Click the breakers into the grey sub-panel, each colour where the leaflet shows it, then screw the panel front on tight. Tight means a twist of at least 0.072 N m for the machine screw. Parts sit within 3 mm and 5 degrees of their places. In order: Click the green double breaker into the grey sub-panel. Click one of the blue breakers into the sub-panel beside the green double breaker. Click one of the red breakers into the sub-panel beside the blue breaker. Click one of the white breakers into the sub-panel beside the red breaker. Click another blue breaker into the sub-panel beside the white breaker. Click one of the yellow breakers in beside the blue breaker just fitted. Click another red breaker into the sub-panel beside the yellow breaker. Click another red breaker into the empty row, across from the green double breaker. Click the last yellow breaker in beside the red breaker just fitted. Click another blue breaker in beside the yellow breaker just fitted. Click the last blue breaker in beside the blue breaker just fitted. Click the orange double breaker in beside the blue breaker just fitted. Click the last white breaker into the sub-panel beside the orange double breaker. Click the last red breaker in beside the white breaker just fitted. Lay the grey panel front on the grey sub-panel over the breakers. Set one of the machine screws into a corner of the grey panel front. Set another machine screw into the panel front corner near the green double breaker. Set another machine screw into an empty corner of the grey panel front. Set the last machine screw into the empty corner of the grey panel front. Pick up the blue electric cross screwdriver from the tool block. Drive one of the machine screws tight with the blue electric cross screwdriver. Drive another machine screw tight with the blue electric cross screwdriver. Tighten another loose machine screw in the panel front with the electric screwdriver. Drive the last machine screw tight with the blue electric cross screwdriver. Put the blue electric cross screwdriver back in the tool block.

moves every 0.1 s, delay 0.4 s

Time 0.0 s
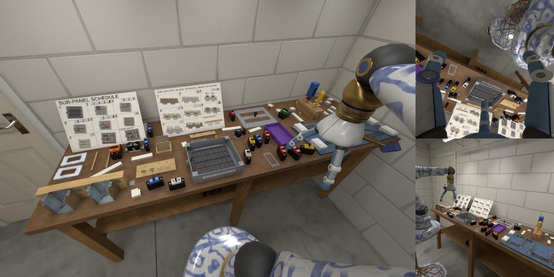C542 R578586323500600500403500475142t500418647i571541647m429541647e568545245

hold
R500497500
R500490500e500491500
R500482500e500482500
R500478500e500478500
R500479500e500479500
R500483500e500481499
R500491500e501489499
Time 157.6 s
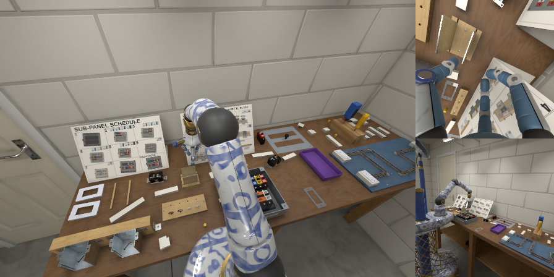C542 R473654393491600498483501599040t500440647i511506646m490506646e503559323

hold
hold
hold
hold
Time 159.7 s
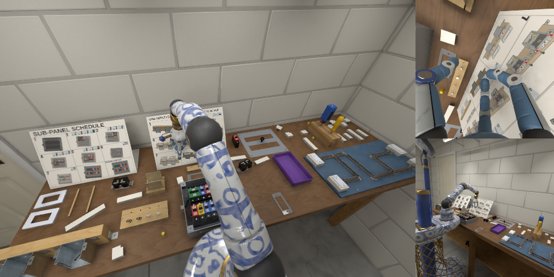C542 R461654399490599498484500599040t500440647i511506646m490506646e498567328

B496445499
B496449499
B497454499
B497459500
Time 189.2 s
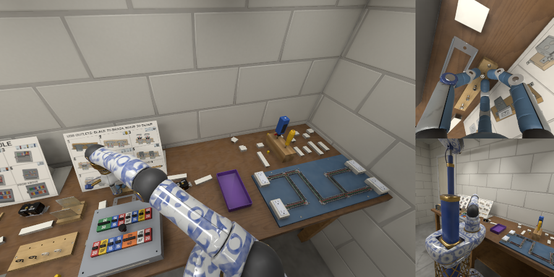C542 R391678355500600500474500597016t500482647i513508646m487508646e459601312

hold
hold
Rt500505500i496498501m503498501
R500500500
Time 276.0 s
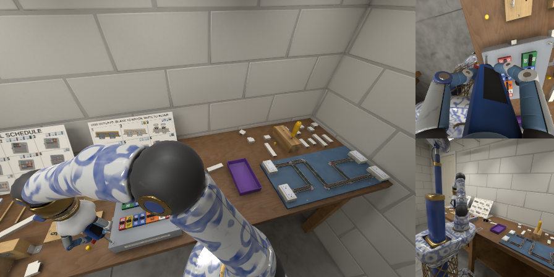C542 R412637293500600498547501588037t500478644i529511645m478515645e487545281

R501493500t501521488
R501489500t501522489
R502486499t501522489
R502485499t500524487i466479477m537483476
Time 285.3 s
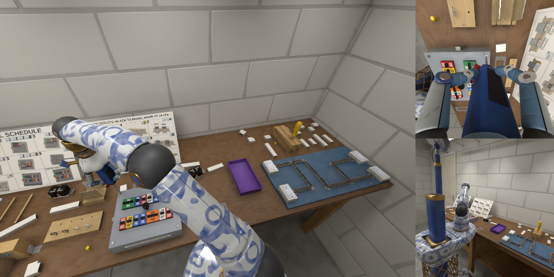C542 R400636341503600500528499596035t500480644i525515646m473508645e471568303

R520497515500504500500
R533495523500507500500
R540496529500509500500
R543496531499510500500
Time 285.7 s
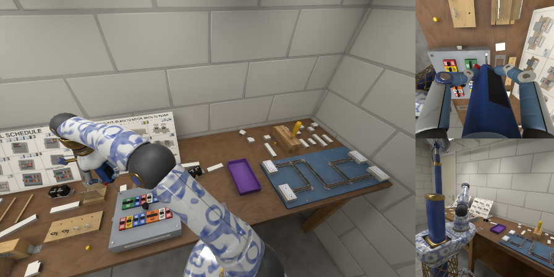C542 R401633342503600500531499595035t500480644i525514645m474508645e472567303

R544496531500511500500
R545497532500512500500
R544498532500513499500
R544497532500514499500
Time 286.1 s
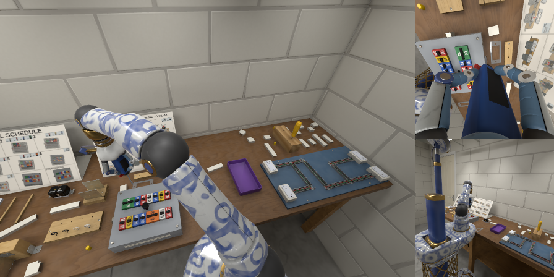C542 R417631354502600500542500591035t500480644i525514645m474508645e481559306

R545496531500514500500
R546496532500515500500
R546497533500515499500
R544497533500514499500
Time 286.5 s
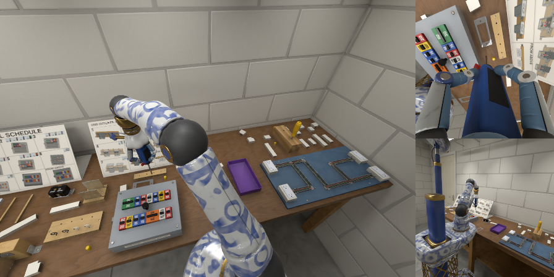C542 R435631367502600499559499581035t500480644i525514645m474508645e490555310

R544497532500514499500
R545497532500515499500i465483478
R544498532500514500500t500518489i464486479m537486477
R544498532501514500500
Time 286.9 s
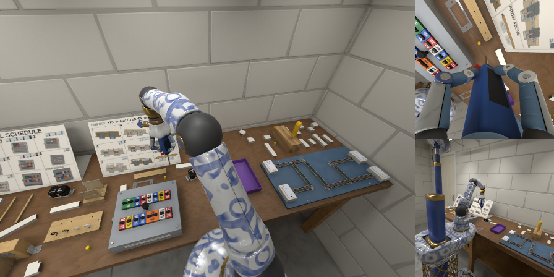C542 R455630382502600498575500566034t500481644i525513645m474508645e497554314

R545497531501513499500i464487478
R545497531500512499500
R545497532500512500500
R544497532500511500500m538488476
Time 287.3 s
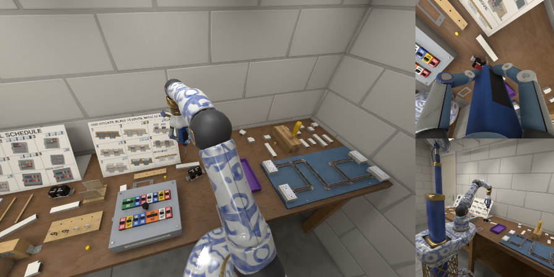C542 R474629396501600498587500549032t500483643i525511645m474507645e503558321

R540497529501509499500
R532498523501507499500
R524498516500505500500
R513499508i464487478
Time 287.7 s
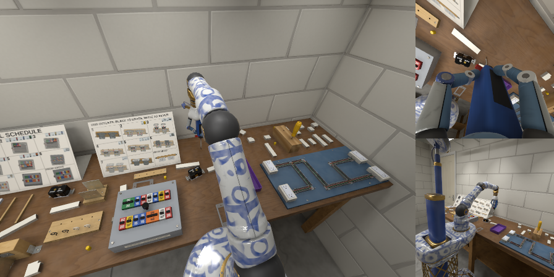C542 R495628411501600497595500531032t500483643i524512645m473506645e509566331

hold
hold
R500498500501500499500t500517490m539489476
hold
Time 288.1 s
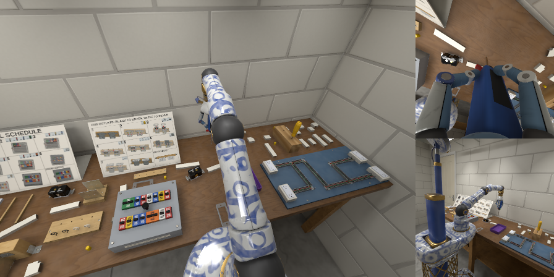C542 R503628417501600497597500525032t500483642i524512645m473506645e514574338

hold
hold
R500499499 B500497500
B500491500
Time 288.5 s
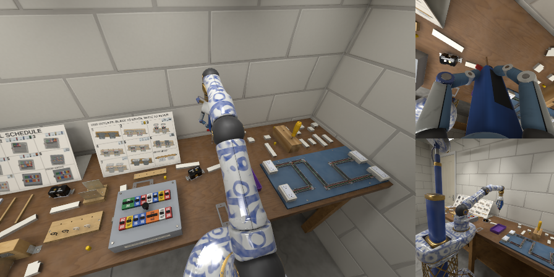C542 R504628417502600498597499525032t500483642i524513645m473506645e514574338

Rt500516490i463486477m540489475 B501483500
B501476500
B502470500
B502464499
Rt500515491m541490475 B502458499
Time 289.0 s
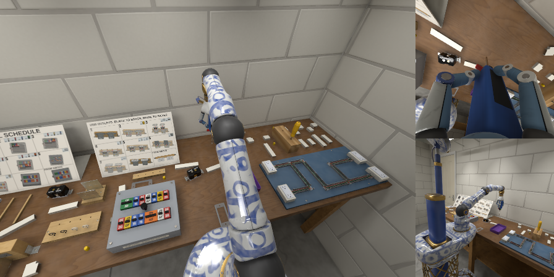C542 R504628417502600498597499525032t500483642i524513645m473506645e514573338

B502453500
B502449500
B503445499
B503441499
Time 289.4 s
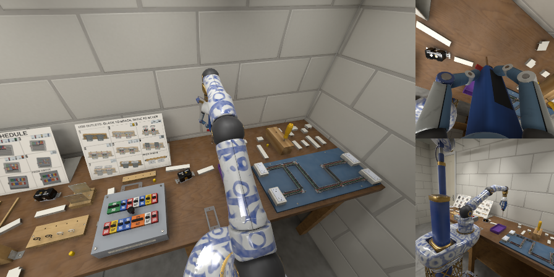C542 R504628417502600498597499525032t500483642i524513645m473506645e514573338

B503438500
B503437500
B503436499
Rt500514492i462487476 B503435499
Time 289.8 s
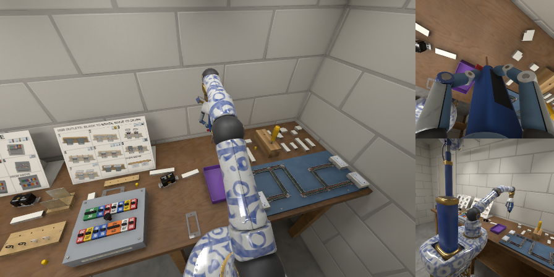C542 R504628417502600498597499525032t500483642i524513645m473507645e514573338

B503436499
B503438500
Rm541491475 B503440500
Rt500514493 B503443499
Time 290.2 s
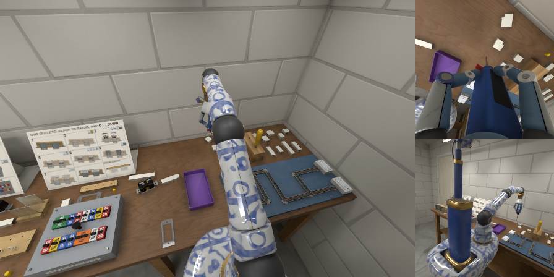C542 R503628417502600498597499525032t500483642i524513645m473507645e514573338

B502446499
Rm541492475 B502450500
B502455500
B502461499
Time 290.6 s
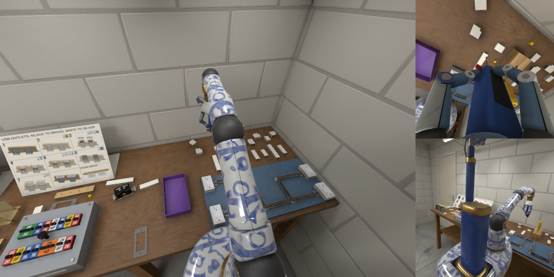C542 R503628417502600498597499525032t500483642i524513645m473507645e514573338

Rt500513493m541492476 B502467500
B501474500
B501480500
Rm541492475 B501487500
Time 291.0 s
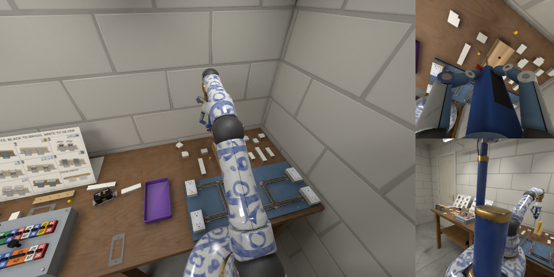C542 R503628417502600498597499525032t500483643i524513645m473507645e514573338

Ri461487475 B500494500
hold
Rt500512493
hold
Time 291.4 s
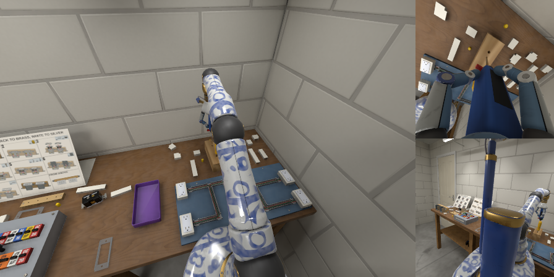C542 R503628417502600498597499525032t500483643i524513645m474507645e514573338

hold
Rm541493475
hold
Rt500512494
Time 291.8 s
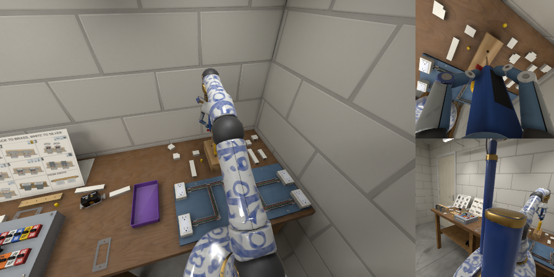C542 R503628417502600498597499525032t500483643i524513645m473507645e514573338

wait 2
R501501501t500511494
R501504502500499500500
R501504502m542493475
R500503501i461488475
R500502500
R500502500i461488476
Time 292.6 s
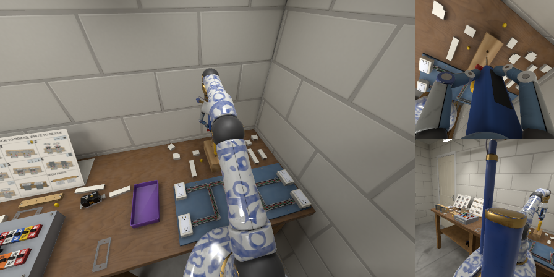C542 R504629417502600498597499526032t500483643i524513645m474507645e514574339

Rm542494475
hold
hold
Rt500510494
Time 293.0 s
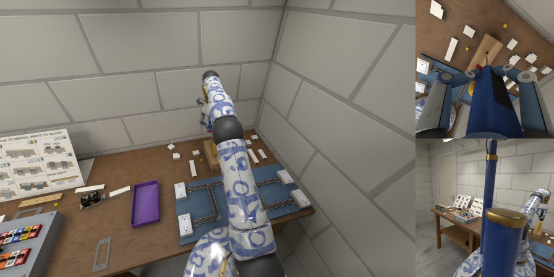C542 R504631418502600498596499526032t500483643i524513645m474507645e514574339

R500500500
R498504501501499500500t499510495i461489476
R497509503502499500500
R498510503
R500510501
R500510500
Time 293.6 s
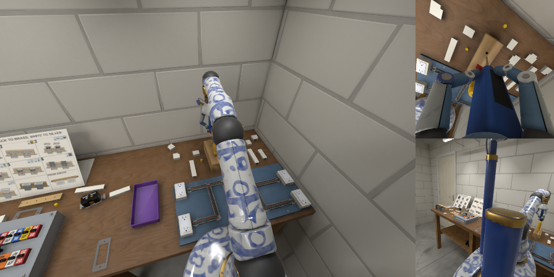C542 R504631418502600498596499526032t500483643i524513645m474507645e514574339

R500509499t499509495
R500505499
R500501499
hold
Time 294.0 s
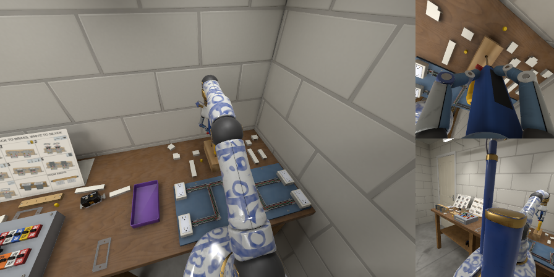C542 R503636419502600499596499527032t500483643i524513645m474507645e513575339

hold
R500506500
R501513500t499509496m543495475
R501518500
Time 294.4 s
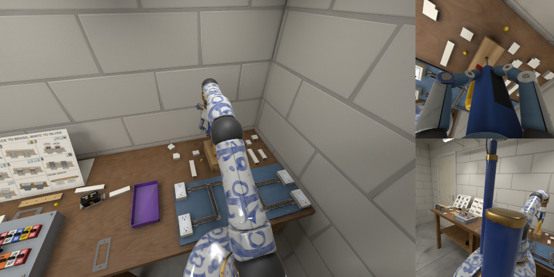C542 R503639419502600499596499527032t500483643i524513645m474507645e513574338

R500518500
R500516499i461490477
R499513499t499508496
R499509500t499508496
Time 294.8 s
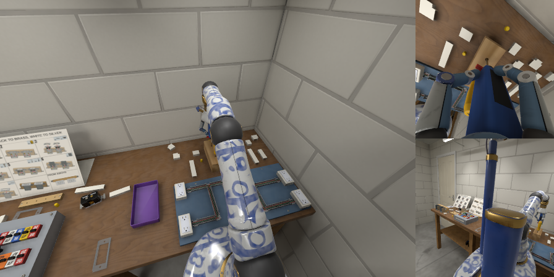C542 R503644419502600499596499527032t500483643i524513645m474507645e513575339

R500506500t499508496i461490476
R500502500t499508496
Rt499508496
R500500500t499508496
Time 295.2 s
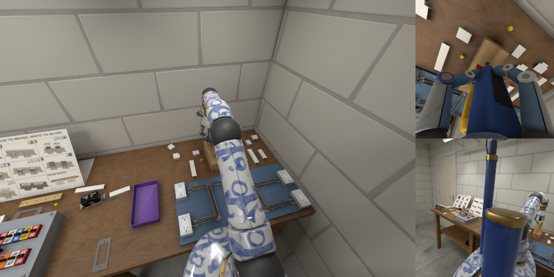C542 R503650419502600499596499527032t500483643i524513645m474508645e513576339

Rm543495474
R500501500t500506497i469488483m536493481
Rt500502499i488497496m512497496
R500502500t500499500i500500501m500500501
Rt500499500i501501500m499501500
Rt500498500i501501500m499501500
R500500500t500498500i501502500m499502500
R500495499t500492501i504504500m497504500
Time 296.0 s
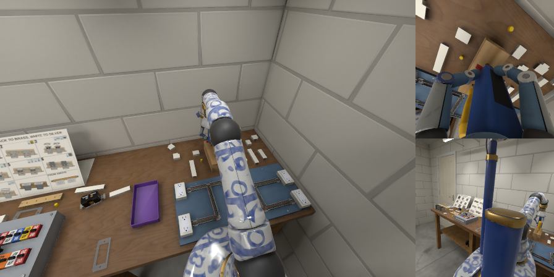C542 R503651419502600499596498527033t500482643i525513645m473507645e512576339

R500485500t500483503i511508501m491510501
R500475500t500481503i513509501m490512501
R500465500t500485502i509506501m494509501
R500458499i503502500
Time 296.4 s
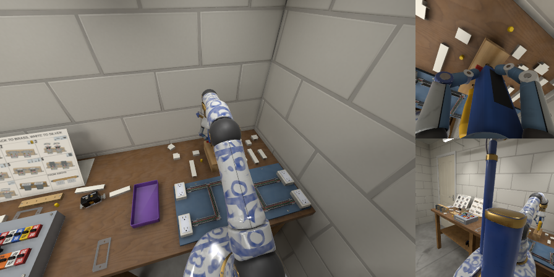C542 R503651419502600499596498527038t500480643i527514645m471509645e512576339

R501456498t500496500i499499500
R502458495m501501500
R503467484
R505477470i499500500
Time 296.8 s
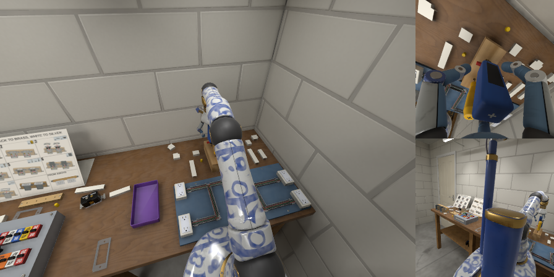C542 R503639419502600500596498527069t500460646i539522647m462520647e513574338

R507483461
R508488459
R508491460
R507492461
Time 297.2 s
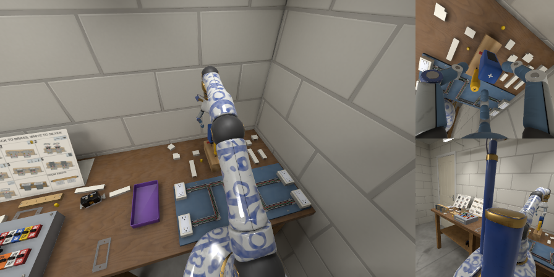C542 R504622412502600500596498527070t500458646i538521647m463522647e514564331

R506493468
R504495478
R502498490
hold
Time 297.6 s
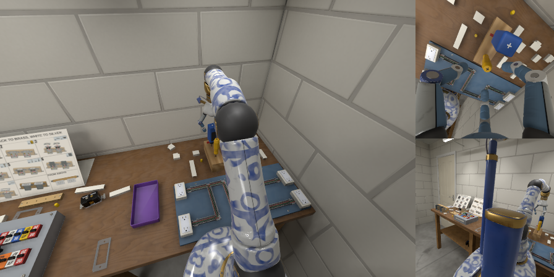C542 R507618397502600500596498527070t500458646i537522647m463522647e516548314

hold
hold
hold
hold
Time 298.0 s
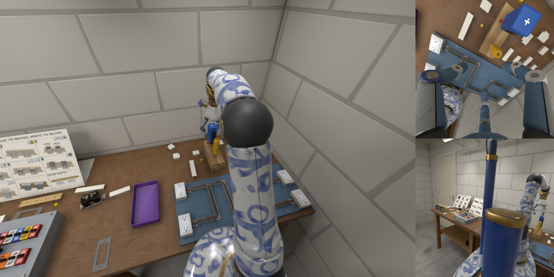C542 R508617389502600500596498527070t500458646i537522647m463522647e517544309

hold
hold
hold
hold
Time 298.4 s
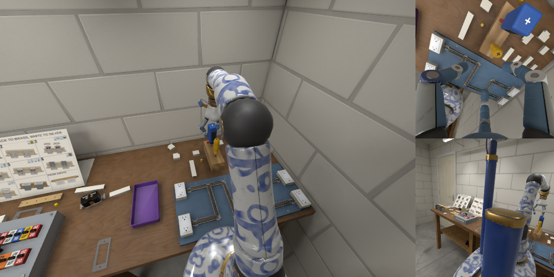C542 R508617389502600499596498527070t500458646i537522647m463522647e517544309

hold
hold
hold
hold
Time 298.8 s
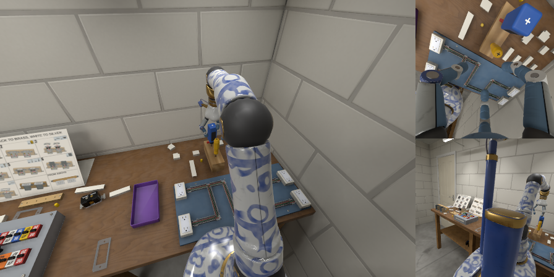C542 R508617389502600499596498527070t500458646i537522647m463522647e517544309

hold
hold
hold
hold
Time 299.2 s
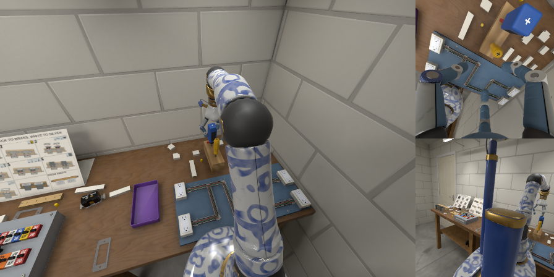C542 R508617389502600499596498527070t500458646i537522647m463522647e517544309

done
